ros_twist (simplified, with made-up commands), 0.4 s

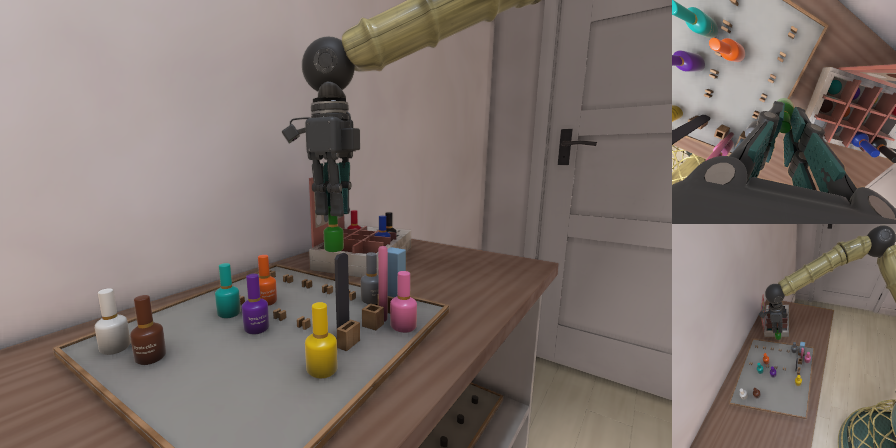R 724 -455 155, 0 1 -100, 0 -100 -1, 12. Camera 433 110 256, 44 -87 -21, -90 -44 -3

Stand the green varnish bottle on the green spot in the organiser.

twist: {linear: {x: 0.018, y: -0.235, z: 0.023}, angular: {x: 0.00, y: 0.00, z: 0.00}}
gripper: {position: 0.000}
